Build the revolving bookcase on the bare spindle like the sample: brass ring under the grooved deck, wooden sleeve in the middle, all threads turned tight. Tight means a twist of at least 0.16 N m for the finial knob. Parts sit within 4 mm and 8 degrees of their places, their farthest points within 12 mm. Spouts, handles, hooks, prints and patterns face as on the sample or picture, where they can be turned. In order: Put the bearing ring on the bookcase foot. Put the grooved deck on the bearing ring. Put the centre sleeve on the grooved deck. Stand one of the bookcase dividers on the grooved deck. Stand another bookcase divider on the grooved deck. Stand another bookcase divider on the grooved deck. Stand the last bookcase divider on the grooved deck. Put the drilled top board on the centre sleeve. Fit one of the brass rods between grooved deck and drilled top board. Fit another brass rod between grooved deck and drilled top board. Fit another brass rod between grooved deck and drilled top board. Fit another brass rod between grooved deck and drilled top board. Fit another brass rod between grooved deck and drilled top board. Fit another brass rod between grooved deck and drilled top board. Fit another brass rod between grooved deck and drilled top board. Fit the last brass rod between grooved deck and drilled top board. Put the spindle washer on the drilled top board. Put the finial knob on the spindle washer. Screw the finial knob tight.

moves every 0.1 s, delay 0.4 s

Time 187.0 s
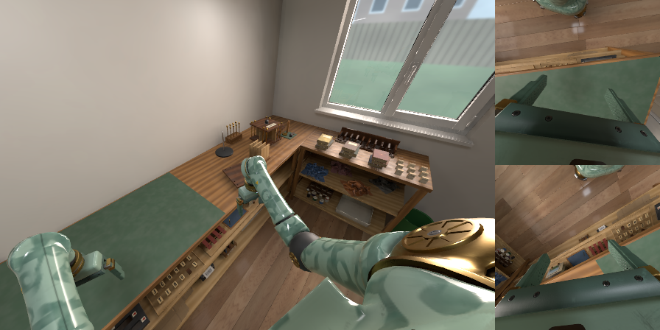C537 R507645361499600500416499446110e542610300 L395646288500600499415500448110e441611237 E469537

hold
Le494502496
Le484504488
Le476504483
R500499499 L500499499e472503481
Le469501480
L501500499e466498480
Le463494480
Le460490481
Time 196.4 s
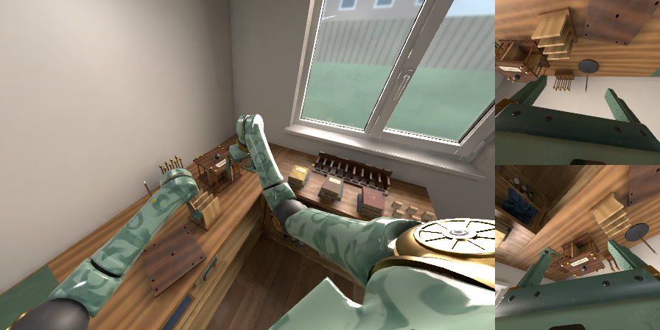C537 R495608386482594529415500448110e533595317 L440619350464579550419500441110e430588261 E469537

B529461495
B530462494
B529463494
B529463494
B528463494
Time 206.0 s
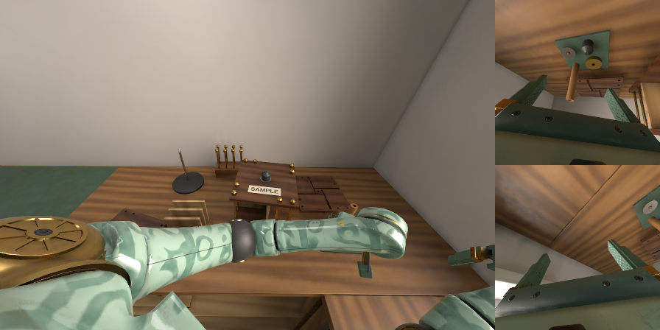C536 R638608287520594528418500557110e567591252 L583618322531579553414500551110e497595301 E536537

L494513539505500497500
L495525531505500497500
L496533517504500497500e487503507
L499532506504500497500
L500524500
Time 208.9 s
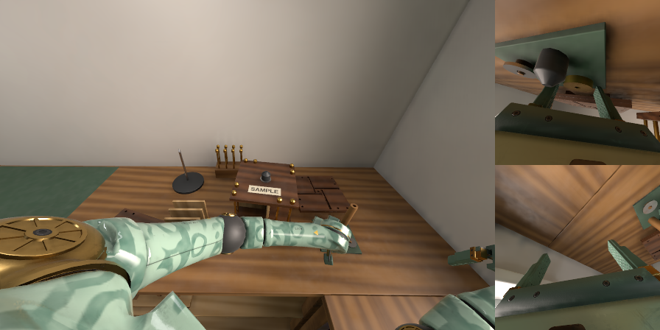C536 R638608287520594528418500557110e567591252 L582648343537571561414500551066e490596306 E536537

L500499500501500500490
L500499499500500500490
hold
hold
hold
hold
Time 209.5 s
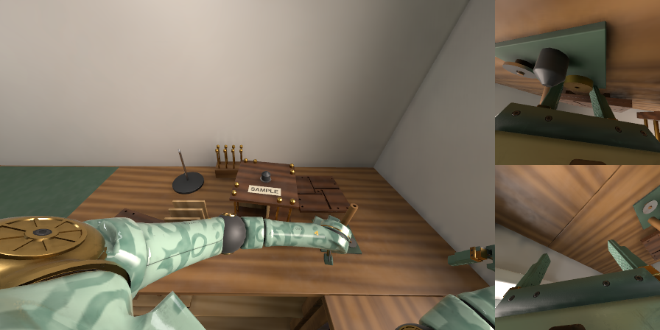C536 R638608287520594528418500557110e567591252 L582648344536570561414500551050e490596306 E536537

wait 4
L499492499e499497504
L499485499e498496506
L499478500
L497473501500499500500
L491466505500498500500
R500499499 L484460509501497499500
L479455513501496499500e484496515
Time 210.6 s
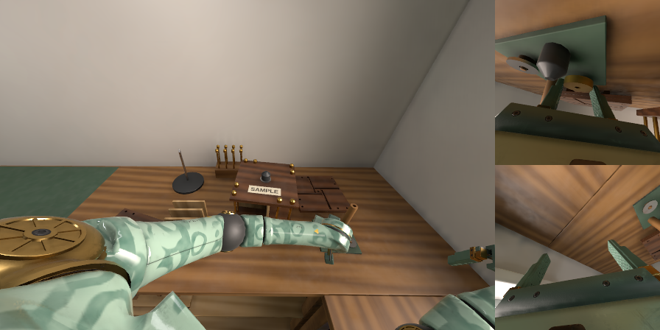C536 R638608287520594528418500557110e567591252 L581645343536570561414500551050e490596307 E536537

L476452515500496499500e485494515
L475450515500496500500e487493513
L475450514501496500500e490493511
L476454514501496500500
L475458515501496500500
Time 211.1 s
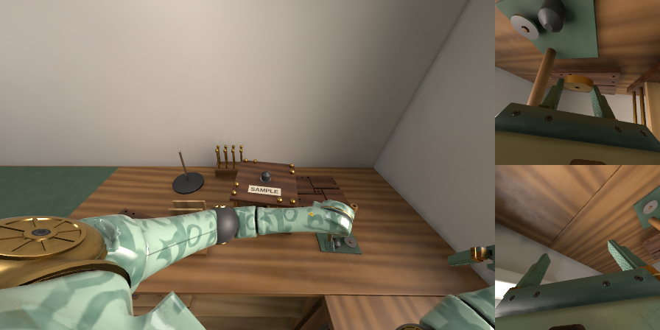C536 R638608287520594528418500557110e567591252 L576627347535570562412501548050e484595312 E536537

L469460517500495500500
L463461519500495499500
L458466522501495499500e480495512
L454472524501494500500e475495512
L451478525500494500500e472497511
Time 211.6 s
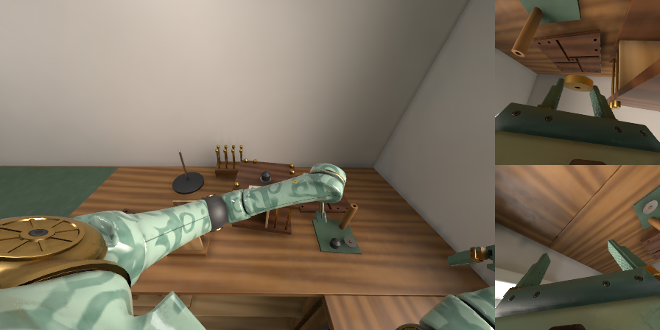C536 R638608287520594528418500557110e567591252 L564605354531570564410501543050e479592317 E536537

L449483524500495500500e469498509
L448488524500495501500e465498507
L446491524500495501500e462496506
L445495523500495500500e458497504
L445498522500495500500e456497501
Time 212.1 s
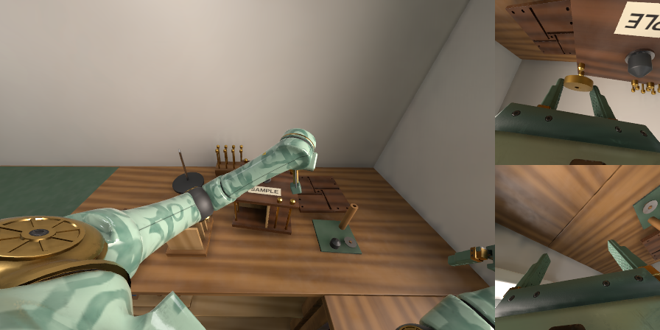C536 R638608287520594528418500557110e567591252 L541587366526569567406502534050e468590323 E536537

L446501521500495501500e455495498
L446503520499495501500
L445503520500495500500
L445503520500495500500
L445503519500495500500
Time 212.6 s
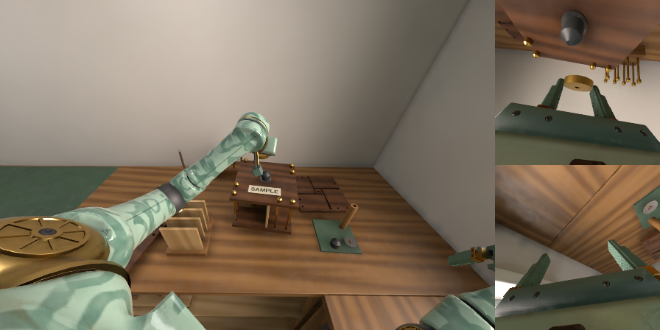C536 R638608287520594528418500557110e567591252 L513583378520569569403501526050e446588325 E536537

L445504519500495500500
L445504519500495501500
L446504519500495501500
L446506518500495500500e472493483
L446509518500495500500e478498483
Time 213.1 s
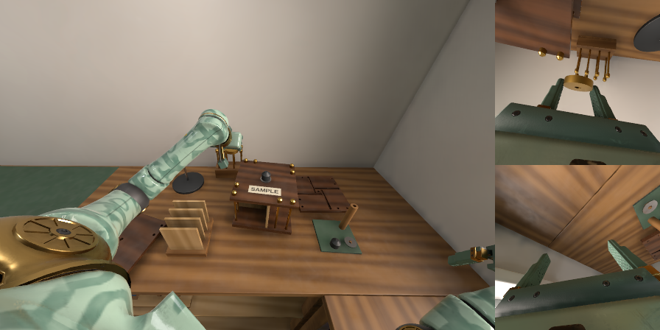C536 R638608287520594528418500557110e567591252 L485585389514570570402501518050e423584321 E536537

L446511518500495501500
L447511518500495501500
L448506518500495500500
L451501517500496500500
L459500514500497500500
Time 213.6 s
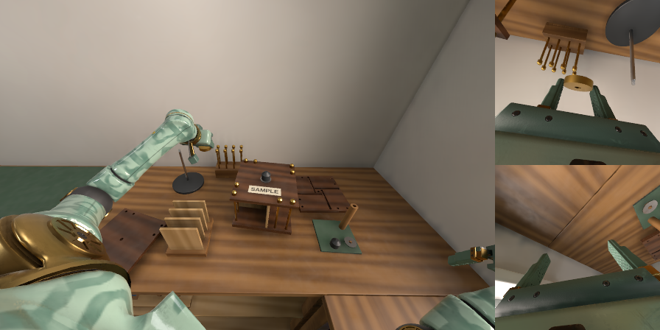C536 R638608287520594528418500557110e567591252 L456589399508570571400501510050e406580312 E536537

L469502510500497501500
L481503506
L491503503
L497502500
hold
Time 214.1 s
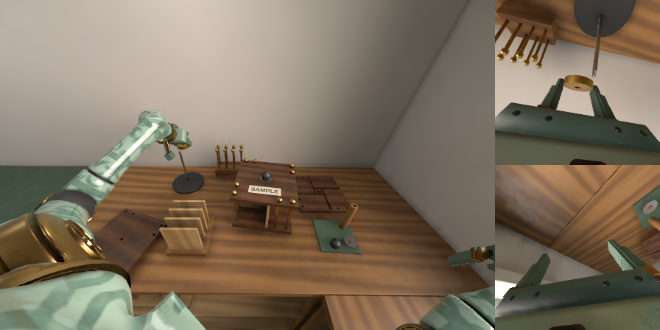C536 R638608287520594528418500557110e567591252 L430592408503571571400501503050e400578307 E536537

hold
hold
hold
L500502500501499500500
L500506500
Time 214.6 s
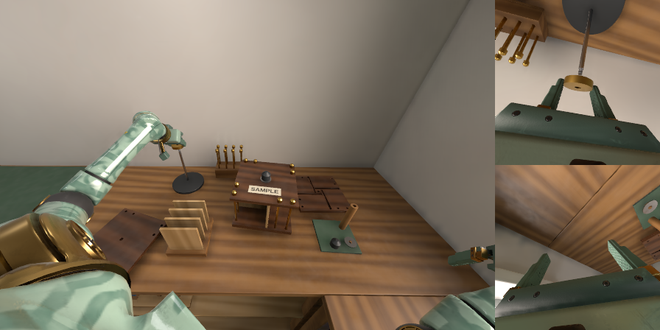C536 R638608287520594528418500557110e567591252 L424594410501571571400500501050e400579307 E536537

L500509500
L499510500
L499511500
L500513499
L501518499
L500524499
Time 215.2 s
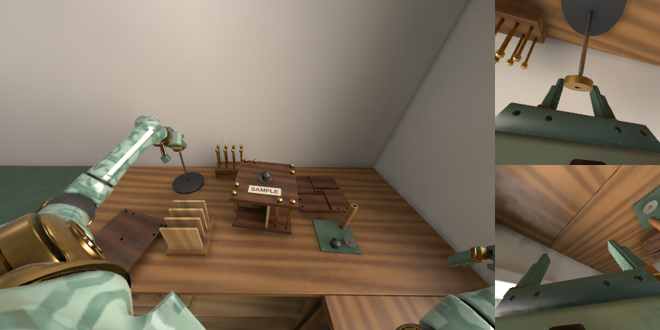C536 R638608287520594528418500557110e567591252 L424597410500570571400500500050e401580306 E536537

L500530499
L500534499
L500535500
L500535500
L501535499
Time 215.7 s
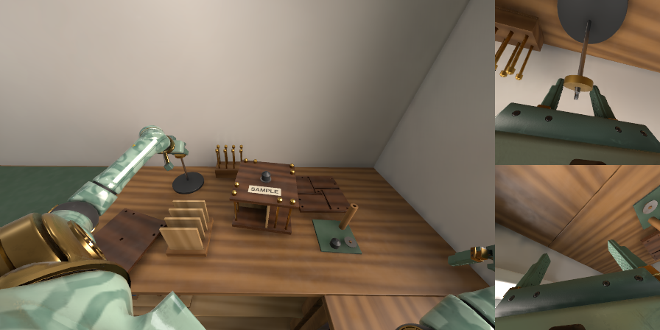C536 R638608287520594528418500557110e567591252 L424606410500570571400500500050e402584304 E536537

L500535499
L500535499
L500534500
L500529500
L500523499
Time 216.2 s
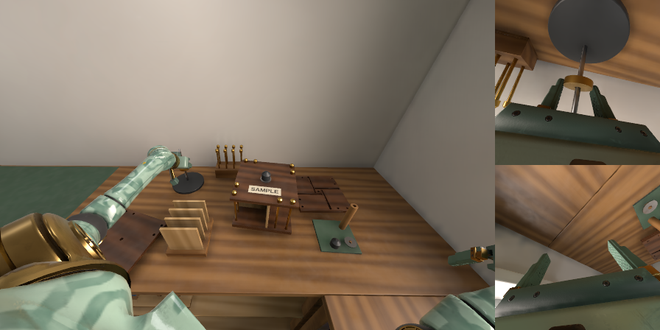C536 R638608287520594528418500557110e567591252 L424627410500570571400499500050e406591301 E536537

L500514499
L500508499500499500516
L500503500
L500501499
hold
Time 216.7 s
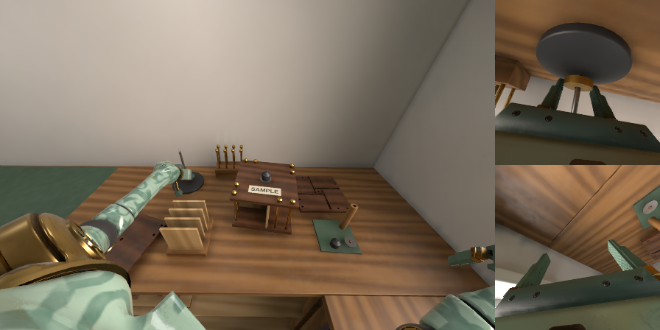C536 R638608287520594528418500557110e567591252 L424642410500570571400500500050e410596300 E536537

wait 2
L500494496
L500489491
L500482485
L500478482
L500475486
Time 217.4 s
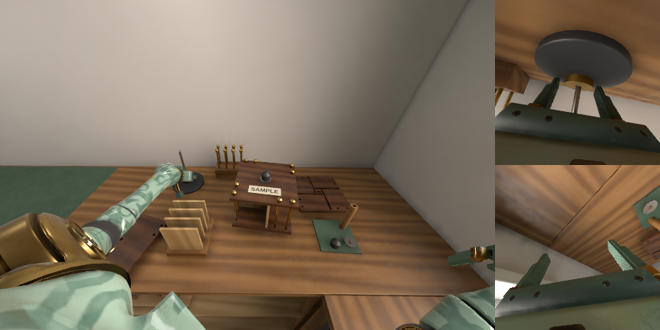C536 R638608287520594528418500557110e567591252 L424644410499570571400500500066e411597301 E536537

L500473493
L501463500501501499500
L502453503502501499500
L503445506505502498500
L505442508508503498500
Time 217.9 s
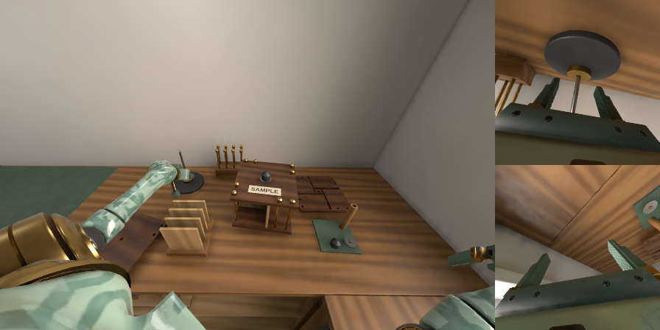C536 R638608287520594528418500557110e567591252 L425635404499570571400500500066e405596295 E536537

L506441509510503498500
L506441509510502497500
L506442509509502497500
L506445509509503497500
L505452508508503498500
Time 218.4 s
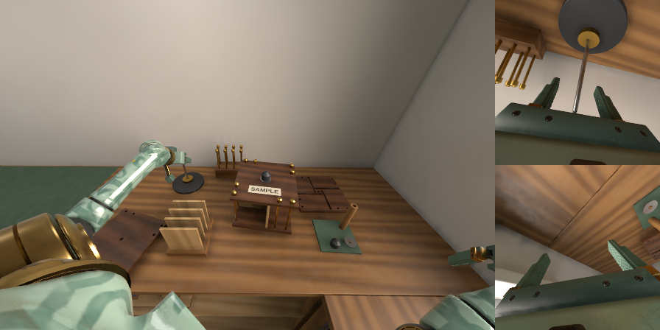C536 R638608287520594528418500557110e567591252 L426610405503565576400502502066e400589297 E536537

L504462506506502498500
L503474504
L502484502501500500540
L500492501501500500540
L500498500501500500530
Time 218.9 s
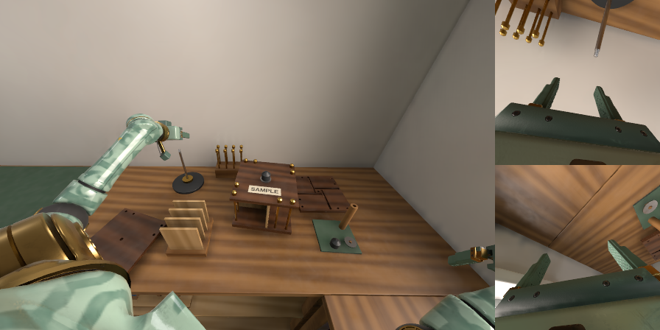C536 R638608287520594528418500557110e567591252 L429582410509552585400506508066e398582302 E536537

L500500499500500500500
L500500499
hold
hold
L501500500
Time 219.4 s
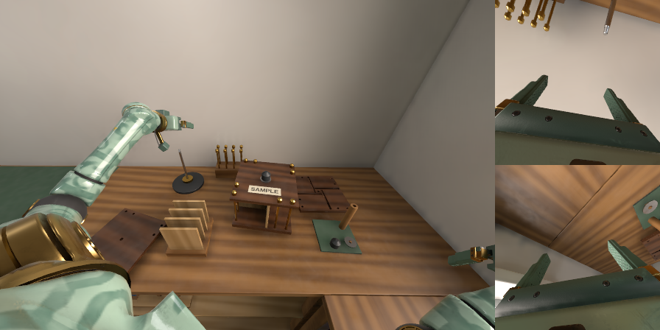C536 R638608287520594528418500557110e567591252 L430574412510549587401506508107e398578305 E536537

L507501500500502498500
L519503499500506495500
L533506498501510492500
L548507497501513488500
L561505495502516484500
L572501491503519480500
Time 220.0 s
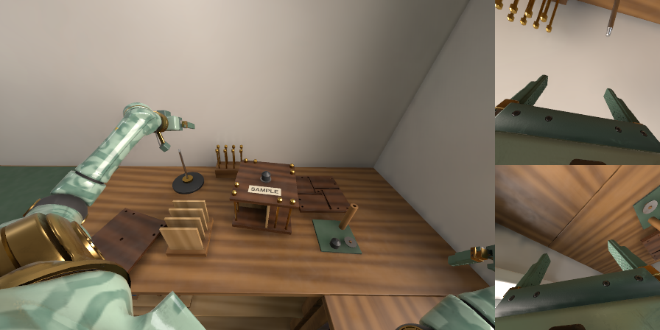C536 R638608287520594528418500557110e567591252 L432574412513549586401508510107e398578305 E536537

L581496485503521476500
L588488479503522471500e521516507
L591479474503522467500e523514508
L589471469503521464500e526514509
L584463466502518462500e530514511
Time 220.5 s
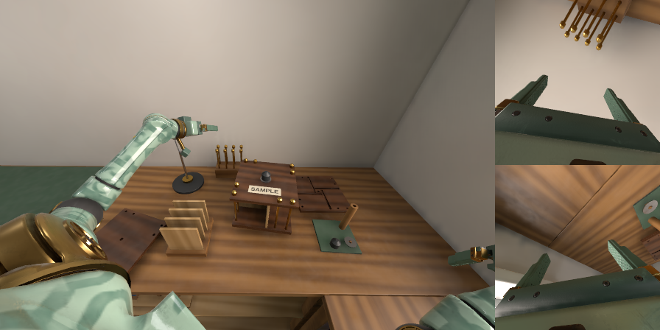C536 R638608287520594528418500557110e567591252 L462577409548538579413533537107e403584307 E536537

L577458465499515460500e534512512
L570456467495513460500e537510513
L562458470490510461500e540507514
L557465474485506465500e543506513
L554475477481504470500e545503512
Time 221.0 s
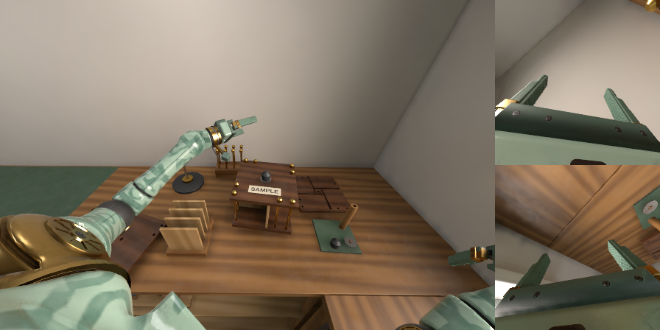C536 R638608287520594528418500557110e567591252 L507564395582492557464570562107e417591312 E536537

L554487478478503476500e545499512
L555501478475502483500
L556514476473501492500
L556524472473501499500e539487511
L554532467474502506500e536483510
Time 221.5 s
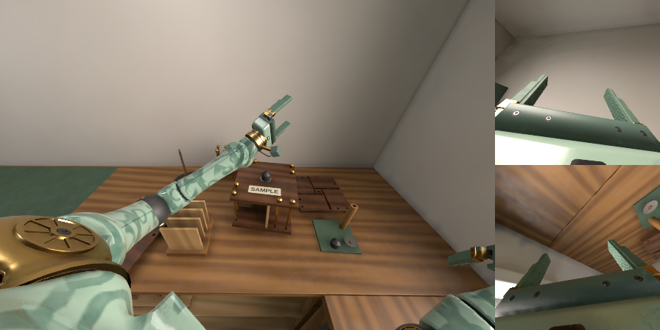C536 R638608287520594528418500557110e567591252 L539547382571455554522587544107e437594319 E536537

L548538463476502511500e533483508
L541541459479502515500e531483507
L533543458482502517500e528483506
L525541460485502518500e525484504
L517537464488502518500e521485503
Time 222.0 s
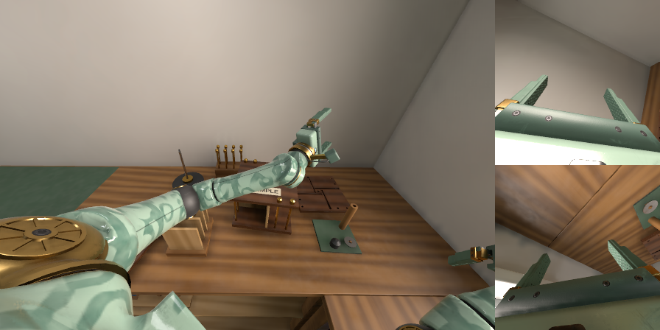C536 R638608287520594528418500557110e567591252 L568558368569480569529596499107e459590324 E536537

L510533468491502517500e517487502
L505527474493502514500e513489502
L502520481495501511500e510491501
L501512488497501507500e507494501
L500505494499501504500
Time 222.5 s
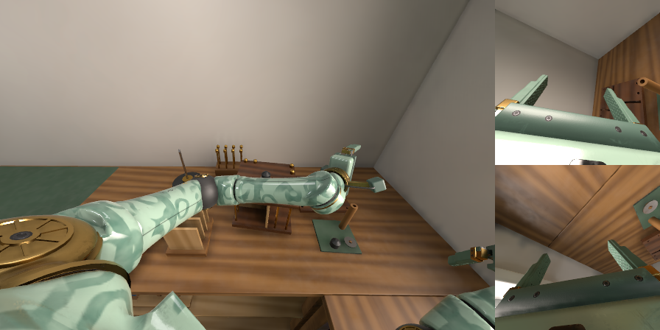C536 R638608287520594528418500557110e567591252 L582577349571517568502596473107e473582326 E536537

hold
hold
hold
L497504502500499500500
L494511504500498500500
